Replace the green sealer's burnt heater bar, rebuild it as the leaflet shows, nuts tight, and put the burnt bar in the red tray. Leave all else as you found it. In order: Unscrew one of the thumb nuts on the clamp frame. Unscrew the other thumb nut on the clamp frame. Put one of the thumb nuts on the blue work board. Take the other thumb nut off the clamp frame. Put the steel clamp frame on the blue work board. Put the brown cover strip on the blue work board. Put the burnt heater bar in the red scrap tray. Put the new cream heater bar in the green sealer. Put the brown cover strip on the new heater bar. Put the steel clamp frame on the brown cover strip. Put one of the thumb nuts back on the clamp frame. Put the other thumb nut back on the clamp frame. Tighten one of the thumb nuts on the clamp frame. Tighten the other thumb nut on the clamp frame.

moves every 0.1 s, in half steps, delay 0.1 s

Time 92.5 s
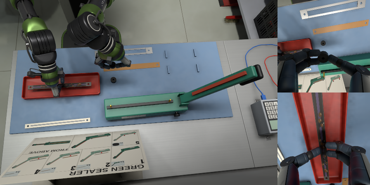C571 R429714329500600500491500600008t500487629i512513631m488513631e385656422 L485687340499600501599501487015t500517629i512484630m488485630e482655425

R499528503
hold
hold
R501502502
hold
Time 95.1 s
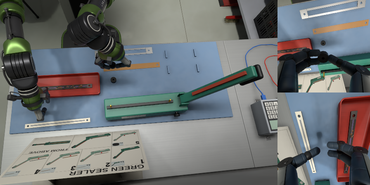C571 R419708302500600501489499599016t500483629i512516631m488516631e389650404 L485687340499600501599501487015t500517629i512484630m488485630e482655425

R461498417
R472498444
R486498471 Lt500493497i500508496
hold
hold
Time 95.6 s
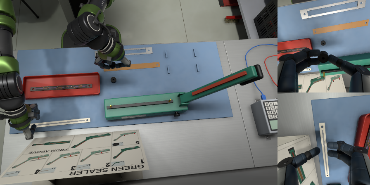C571 R412708288500600501488499599016t500483629i512516631m488516631e389643389 L485687340499600501599501487016t500517629i512484630m488485630e482655425

hold
hold
R517506503t500496501i500504500m500504500
R535512507
R561522510t500497500
R576528514
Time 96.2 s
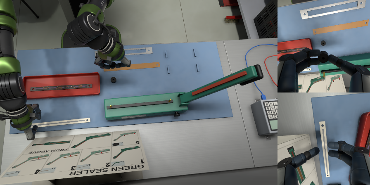C571 R414709288500600500488500599021t500480630i512518631m488518631e390643389 L485687340499600501599501487016t500518629i512484630m488485630e482655425

R579530515500498500500
R570530515
R550532511
R530530507
R513532505
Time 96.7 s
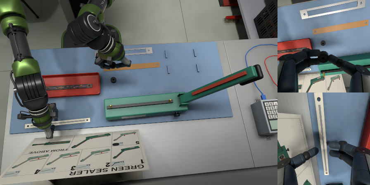C571 R428715290499600500488499599023t500479629i512520631m488520631e396640387 L486687340499600501599501487016t500518629i512484630m488485630e482655425

R504530504
R501522502
hold
hold
hold
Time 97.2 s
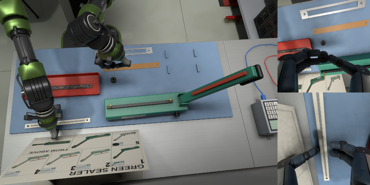C571 R430720291500600501488499599023t500479629i512520631m488520631e398638385 L485687340499600501599501487016t500518629i512484630m488485630e482655425

hold
Rt500504500i500495499m500495499
Rt500505500
Rt500505500i500495500m500495500
Rt500505500i500495500m500495500
Rt500505500i500495500m500495500
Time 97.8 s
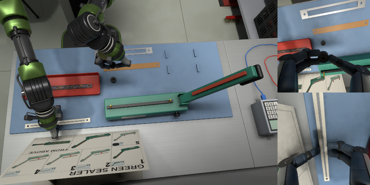C571 R430721290500600500488500599013t500484629i512515631m488515631e398638385 L485687340499600501599501487016t500518629i512484630m488485630e482655425

Rt500501500i500499500m500499500
Rt500503498i500497498m500497498
R499500503i500498498m500498498
R499498503t500504498i500497498m500497498
R499486503i500496499m500496499
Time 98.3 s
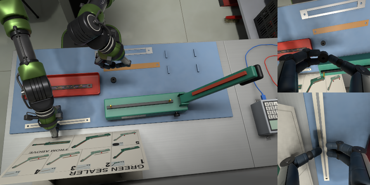C571 R430720291500600500488500599009t500487628i512513630m488513630e398638385 L485687340499600501599501487016t500518629i512484630m488485630e482655425

R499472503
R501448502t500504498
R501428502t500506497i500496498m500496498
R499404503
R497386504t500507496i500495497m500495497
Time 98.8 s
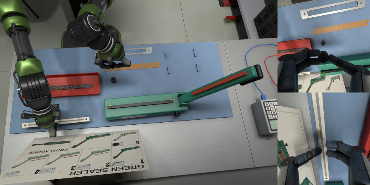C571 R430712291500600500488500599008t500487629i512513631m488513631e397640387 L485687340499600501599501487016t500518629i512484630m488485630e482655425

R488378517
R477386534
R460424558500500500500t500509495i500494497m500494497
R449460572
R449490572t500510494i500493496m500493496
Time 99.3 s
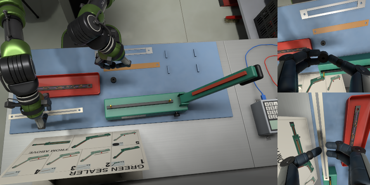C571 R426692296500600499488501599008t500487629i512513631m488512631e394644393 L486687340499600501599501487016t500518629i512484630m488485630e482655425

R458502559
R473504536
hold
hold
hold
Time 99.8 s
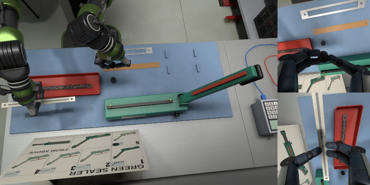C571 R420692305500600500488500599008t500487629i512513631m488513631e389650403 L485687340499600501599501487016t500518629i512484630m488485630e482655425

hold
R500498504
hold
hold
hold
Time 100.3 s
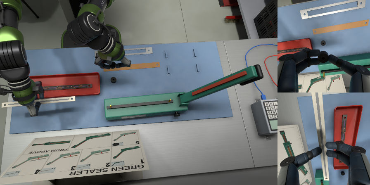C571 R420692305500600500488500599008t500487629i512513631m488513631e389650403 L485687340499600500599501487016t500518629i512484630m488485630e482655425

hold
B500502500
B500510500
B500521500
B499532500
B499541500
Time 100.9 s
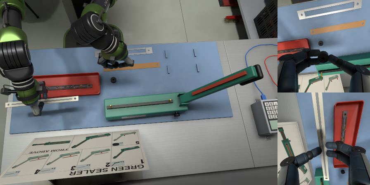C571 R424692306501600500488500599008t500487629i512513631m488513631e393650404 L490686341500600501599500487016t500518629i512484630m488485630e486655425

B499549501
B499555501
R498498501500502500500 B499560500
B500562500
B499561500
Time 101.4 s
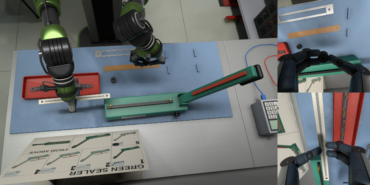C571 R455692309500600500488500599008t500487629i512513631m488513631e421650407 L521687345499600500599501487016t500518629i512484630m488485630e514655429

Rt500511493i500492496m500492496 B499559501
R499498503 B499556501
B499551500
B499543500
B500534500
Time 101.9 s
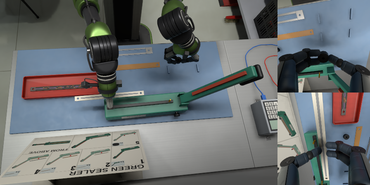C571 R484692312500600500488500599008t500487629i512513631m488513631e452650410 L550687348499600500599501487016t500518629i512484630m488485630e545655432

B500524500
B500514500
hold
hold
hold
